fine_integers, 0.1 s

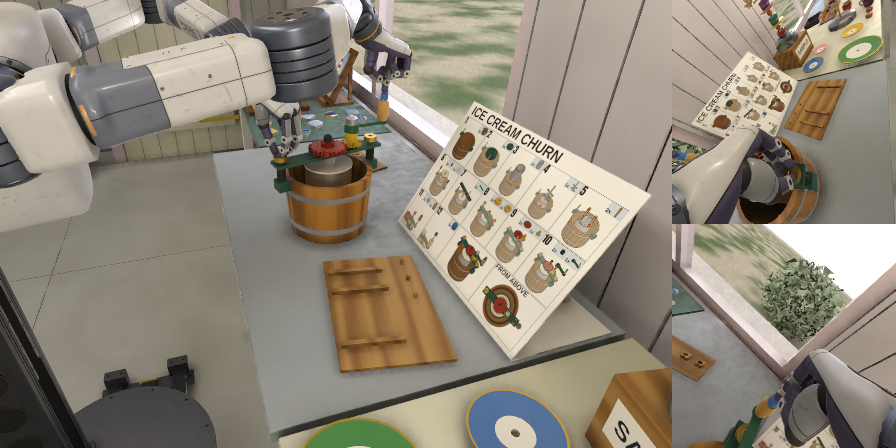R 730 17 1070, 10 7 -99, 99 7 11, 0, tips 21 44 80, 18 46 124, 6 43 75, -10 40 66, -22 39 60. L 473 11 981, 1 0 -100, -57 82 -1, 6, tips 15 -36 124, 24 -57 125, 6 -58 125, -10 -40 67, -21 -39 59. Base. Camera 168 -797 1341, 40 74 -53, 88 -48 0
72973,1702,106985,21201,22733,1882,0,2121,4374,8034,1754,4580,12371,638,4342,7461,-970,3986,6589,-2205,3879,5980,47346,1112,98120,-9259,29890,-129,603,1480,-3643,12409,2364,-5719,12523,591,-5774,12482,-993,-4013,6655,-2150,-3937,5927,0,0,0

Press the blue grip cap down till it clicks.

73034,1525,105211,21287,22808,1544,0,2182,4512,8098,1703,4732,12390,641,4376,7386,-977,4005,6663,-2199,3881,5971,47447,1210,97215,-9262,29977,38,926,1524,-3505,12449,2428,-5985,12627,591,-5709,12474,-994,-4016,6670,-2103,-3948,5869,-2,-8,-5
